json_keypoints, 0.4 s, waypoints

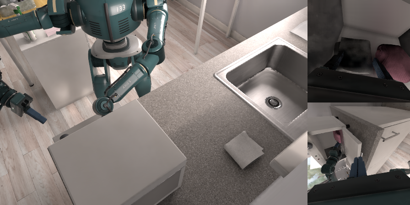R 523 -283 113, 44 71 -54, -29 -46 -84, 1. L 715 40 85, 68 34 -65, 44 -90 -1, 88. Base. Camera 1064 92 848, -61 7 -79, 13 99 -2
{"right": {"points": [470.3, -368.8, 178.0, 526.5, -278.5, 121.4, 520.4, -287.9, 104.1]}, "left": {"points": [633.2, -0.8, 162.8, 738.5, -8.2, 84.3, 690.6, 88.4, 85.0]}, "base": [0.0, 0.0, 0.000]}

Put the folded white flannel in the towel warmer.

{"right": {"points": [470.7, -368.6, 177.8, 527.5, -277.2, 123.2, 520.1, -288.8, 102.0]}, "left": {"points": [596.6, -18.5, 185.6, 701.8, -26.1, 107.0, 653.9, 70.6, 107.5]}, "base": [0.0, 0.3, 0.000]}
